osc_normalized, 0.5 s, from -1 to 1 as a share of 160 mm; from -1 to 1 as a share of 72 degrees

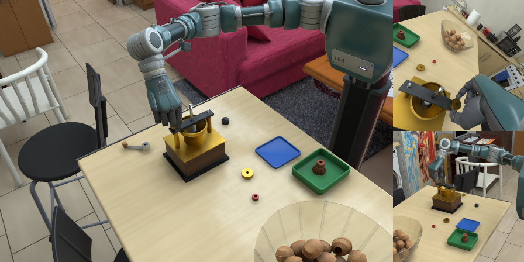R 623 -191 172, -1 0 -100, 29 96 0, 14, tips 15 26 124, 15 67 126, 6 43 74, -10 40 66, -21 39 59. Camera 1013 424 796, -45 -59 -67, -76 65 -7

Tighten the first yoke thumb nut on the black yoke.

[-0.002, 0.001, -0.008, 0.005, 0.000, 0.064, 1.00, 0.009, 0.079, -0.023, 0.013, -0.086, -0.028, 0.001, -0.001, -0.020, 0.001, 0.001, -0.012, -0.001, 0.002, -0.011]
